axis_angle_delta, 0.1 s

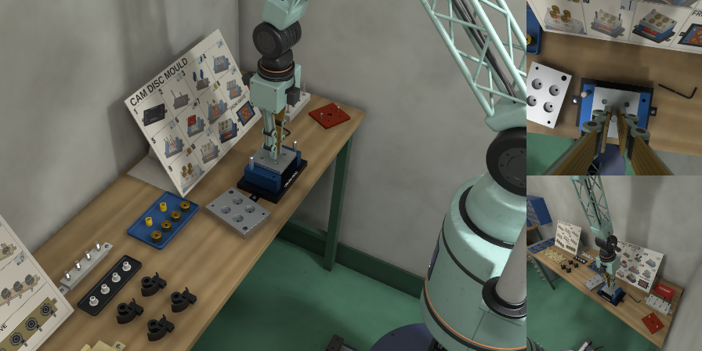R 625 -71 103, 0 0 -100, 0 -100 0, 13. Camera 54 994 1122, 36 -64 -68, -87 -50 1

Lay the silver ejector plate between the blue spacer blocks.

position: 0.0 0.0 -0.5; rotation: -0.36 -0.90 -0.24 0.1; gripper: 0.7
